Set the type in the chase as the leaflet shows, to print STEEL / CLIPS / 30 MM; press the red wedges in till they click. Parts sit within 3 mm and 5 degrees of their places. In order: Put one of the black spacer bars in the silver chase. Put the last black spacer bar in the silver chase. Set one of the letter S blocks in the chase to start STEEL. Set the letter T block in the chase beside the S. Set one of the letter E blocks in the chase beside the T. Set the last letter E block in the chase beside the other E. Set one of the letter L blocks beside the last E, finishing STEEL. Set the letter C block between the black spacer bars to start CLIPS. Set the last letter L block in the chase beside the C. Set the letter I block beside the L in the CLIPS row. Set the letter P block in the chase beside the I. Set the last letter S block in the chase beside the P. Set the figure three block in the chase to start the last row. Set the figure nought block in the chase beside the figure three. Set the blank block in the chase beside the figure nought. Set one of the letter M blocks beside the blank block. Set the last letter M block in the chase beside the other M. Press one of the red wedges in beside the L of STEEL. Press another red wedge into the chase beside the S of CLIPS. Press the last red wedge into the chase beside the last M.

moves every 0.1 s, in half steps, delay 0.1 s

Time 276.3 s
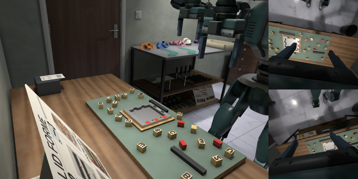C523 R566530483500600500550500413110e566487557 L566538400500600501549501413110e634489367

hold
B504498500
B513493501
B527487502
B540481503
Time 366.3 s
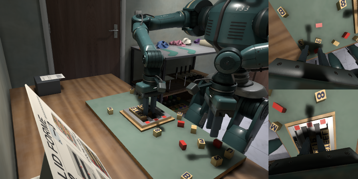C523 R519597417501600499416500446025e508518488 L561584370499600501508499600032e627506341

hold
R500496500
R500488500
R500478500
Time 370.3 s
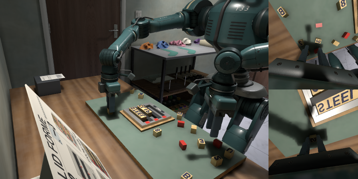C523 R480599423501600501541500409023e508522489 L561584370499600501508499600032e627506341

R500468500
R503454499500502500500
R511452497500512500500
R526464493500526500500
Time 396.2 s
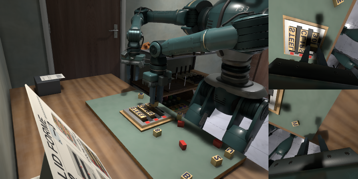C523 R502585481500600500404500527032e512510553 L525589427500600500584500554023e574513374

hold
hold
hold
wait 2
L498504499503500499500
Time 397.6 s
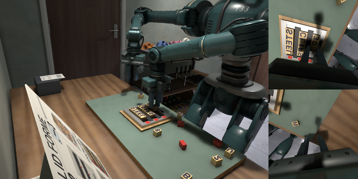C523 R502585481500600500404500527032e512510553 L524594427500600501584499554023e574516375

L499510502
L500508500
hold
hold
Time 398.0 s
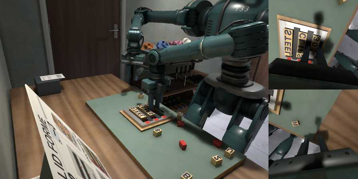C523 R502585481500600500404500527032e512510553 L524596427500600501584499554023e574517375

hold
L500500500500500500510
L500500500500500500509
hold
hold
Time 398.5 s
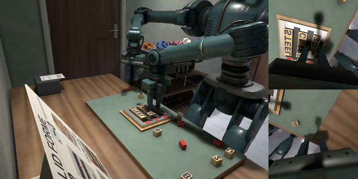C523 R502585481500600500404500527032e512510553 L524596427500600501584499554032e574518375

L500498500
L500492500
L500478500
L500460500e500470496
R502502496 L504450497500504500500
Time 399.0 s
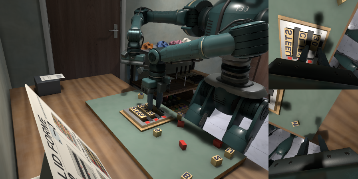C523 R502585481500600500404500527032e512510553 L524594427500600501584499554032e574516375

R506504489 L509450491500512500500
R517512473 L520464479500532500500
R529520449 L537480463500554500500
R540528433 L551494450501574498500
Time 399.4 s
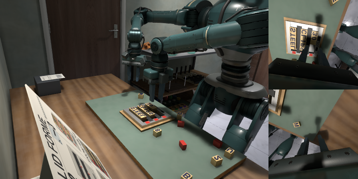C523 R503586478500600500404500527032e510510551 L526585425500600501589500545032e576510372

R542530427 L559500443501586498500
R536526440 L563500440500590500500
R522516462 L564500438498592499500
R512508481 L564500438498594499500
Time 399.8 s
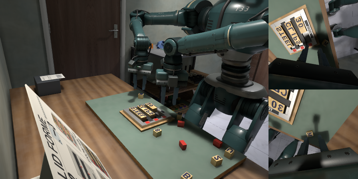C523 R511592465500600500404500527032e505514537 L538584414500600501599500489032e586508360

L563500440499594497500
L565500439501592498500
L564500438501592498500e575486460
L564500438500594500500
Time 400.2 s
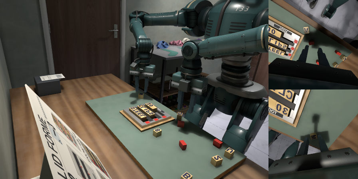C523 R513593462500600500404500527032e505515534 L551584401500600500571500430032e601507350

L563500440498594499500
L561500444499588497500
L554500449499578497500
L540500462499560497500
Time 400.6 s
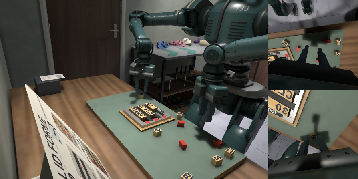C523 R513593462500600500404500527032e505515534 L564584389500600500514500401032e618505343

L523500478500536500500
L510500489500516500500
hold
hold
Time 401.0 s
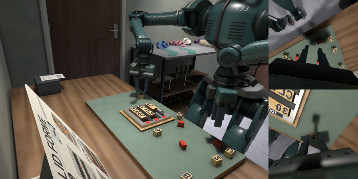C523 R513593462500600500404500527032e505515534 L570584383500600500484500401032e627505341

hold
R500506500
R500512500
R499518502
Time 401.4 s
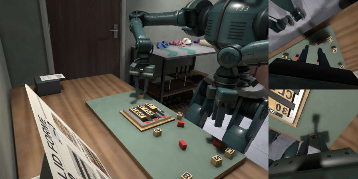C523 R513593462500600500404500527032e505515534 L570584383501600500484500401032e627505341

R499522502
R500520500
R500516500
hold
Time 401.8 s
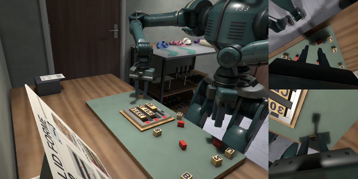C523 R513597463500600500404500527032e505517533 L570584383501600500484500401032e626505341

R500504500
hold
R501500498500500500482
R500500500
hold
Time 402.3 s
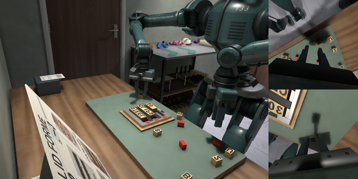C523 R513598463500600500404500527030e505518533 L570584383501600500484500401032e626505341

hold
hold
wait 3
R500494500
R500486500
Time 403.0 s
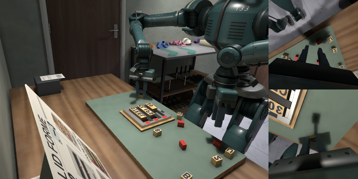C523 R513598463500600500404500527023e505518533 L570584383501600500484500401032e626505341

R501468498
R502456496500498500500
R507454483500490500500e495474488
R513464466500480500500 Le500496500
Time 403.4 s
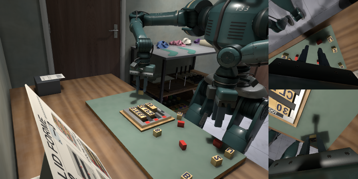C523 R513591462500600499403500526023e505515534 L570584383501600500484500401032e626505341

R524480431500460500500
R535492403500442500500 L500500500
R545502384500430500500
R548502378500426500500
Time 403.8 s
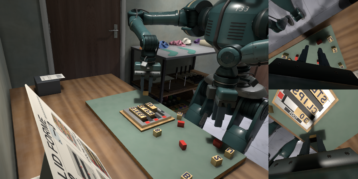C523 R519588447500600500400500494023e503513521 L570584383501600499484500401032e626504341

R543506387500432500500
R536508404500442500500
R524510436498462499500
R513510466498480499500
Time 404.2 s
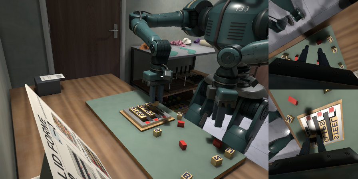C523 R527589425501600501413501450023e505515496 L570584383501600500484500401032e626504341

R504508488497492501500
R499504497
hold
hold
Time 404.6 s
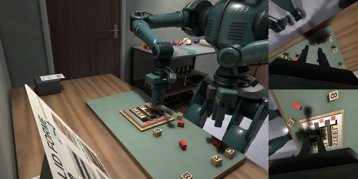C523 R528590422500600500416500445023e506516492 L570584383501600500484500401032e626504341

R500500500
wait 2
R500502500
R500506500501500498500
R499512502
R499516502
R500516500
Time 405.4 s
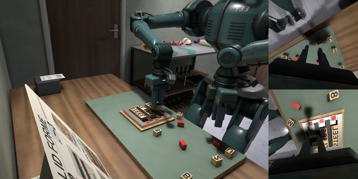C523 R528592422501600500416501446023e506517492 L570584383501600500484500401032e626504341

R500514500
R500512500
R499512502
R499512502
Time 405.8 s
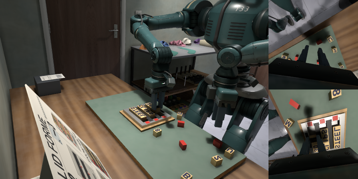C523 R528595422501600500416501446023e507519492 L570584383501600500484500401032e626504341

R499510502
R500508500
hold
hold
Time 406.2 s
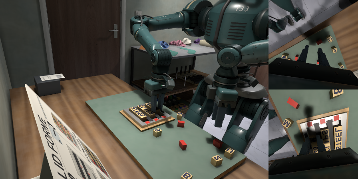C523 R528597423501600500416501446023e507520492 L570584383501600500484500401032e626504341

hold
R500500500500500500510
R500500500500500500509
hold
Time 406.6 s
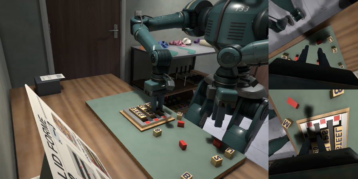C523 R528597423501600500416501446029e507520492 L570584383501600500484500401032e626504341

hold
R500498500
R500494500
R500480500
R500460500e495472504
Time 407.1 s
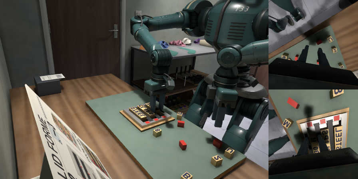C523 R528596423501600500416501446032e507520492 L570584383501600500484500401032e626504341

R500440500500500500518e494460508
R499426502
R492428516 L498502504500502500500
R482436538 L494502511
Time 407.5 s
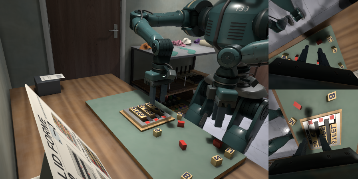C523 R528585423501600500416501446046e506513493 L570584383501600500484500401032e626504341

R468454567 L481504533500506500500
R452474597 L461510563500510500500
R442490616 L444516590500514500500
R438498628 L431524611500516500500e366514554
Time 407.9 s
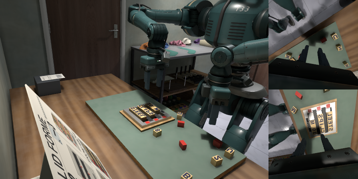C523 R521575435501600500416500446050e503507508 L566585390501600500479500402032e618505343

R438502628 L432526613500516500500
R437502630502500501500e526494633 L438526606500516500500
R442500621e533494619 L455520578500512500500
R449498607 L473512547501508503500
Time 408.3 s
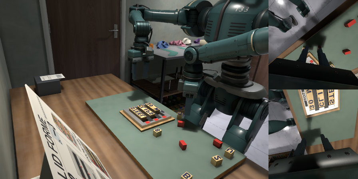C523 R508575462501600500416500446050e505507536 L552590412501600499468499405032e592509355

R460500581 L487504520
R477502549
R489500521 L498500499
L498500499
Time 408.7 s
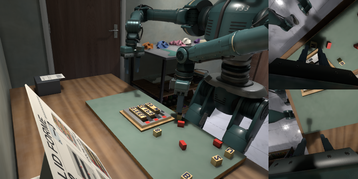C523 R500575479501600500416500445050e511507552 L549592419500600499465499406032e587510360

hold
hold
hold
L503506499
L503512499
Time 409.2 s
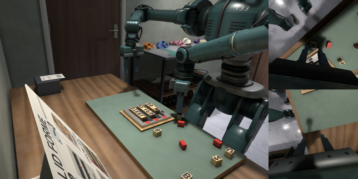C523 R500575480501600500416500446050e512507553 L548592419500600499465499406032e587510360

L503520499500502500500
L500524500
L500522500
L500516500
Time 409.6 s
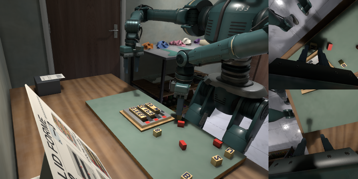C523 R500575480501600500416500446050e512507553 L549595418500600499464499407032e586512360

L502508501
hold
L500500500
L500500500500500500482
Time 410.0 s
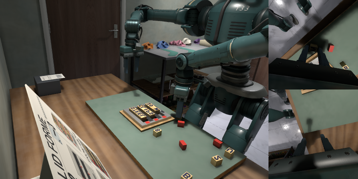C523 R500575480501600500416500446050e512507553 L549597419500600499464499407032e586513360

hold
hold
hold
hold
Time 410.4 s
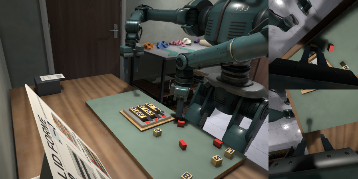C523 R500575480501600500416500446050e512507553 L549597419500600499464499407023e586513360

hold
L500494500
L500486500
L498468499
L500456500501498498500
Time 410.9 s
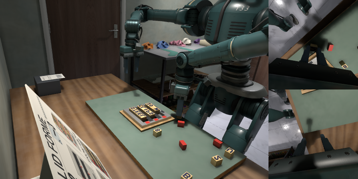C523 R500575480501600500416501446050e512507553 L549595419500600499464499407023e586513360

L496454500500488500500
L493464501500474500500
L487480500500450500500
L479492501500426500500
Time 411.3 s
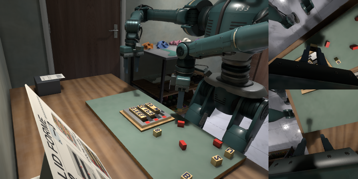C523 R500575480501600500416500446050e512507553 L548587419500600500477500403024e587508359

L475498501500410500500
L474500502500404500500e488504510
L472500501500402500500e487502511
L473500500500402500500
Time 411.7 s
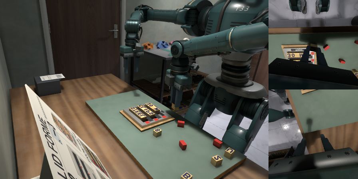C523 R500575480501600500416501446050e512507553 L543587419501600500540499408023e585509361

L473500500499402502500
L474502502499400502500
L472500501499400502500
L472500501502402501500
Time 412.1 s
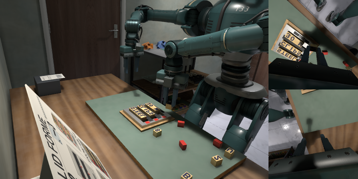C523 R500575480500600500416500446050e512507553 L537587419501600500590499456023e583511363

L473500500502402501500e490502511
L475502501500402500500e489500512
L475506501499410502500e489504512
L479510501499424502500e489508512
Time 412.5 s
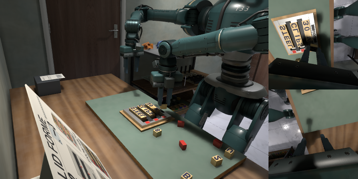C523 R500575480501600500416500446050e512507553 L532587419501600501597499525023e581511365

R500502500 L487512500500450500500
L493508501500474500500
L497506501500490500500
L500504500
